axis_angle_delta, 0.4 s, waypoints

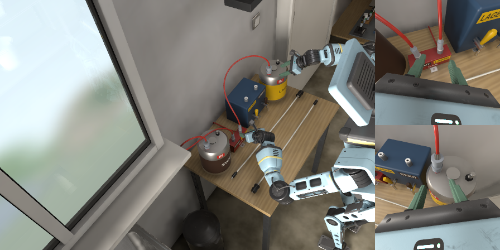R 652 -284 1050, 75 17 -64, 37 -91 20, 56. L 653 133 916, 74 -28 -62, -47 -87 -17, 56. Base. Camera 13 1133 2525, 47 -42 -78, -79 -59 -16

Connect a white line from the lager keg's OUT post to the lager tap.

right position: -5.3 -2.1 -4.0; rotation: -0.71 0.54 0.44 25.9
left position: -4.0 4.5 0.1; rotation: 0.79 0.43 -0.44 26.0
base: 0.0 -0.1 0.0
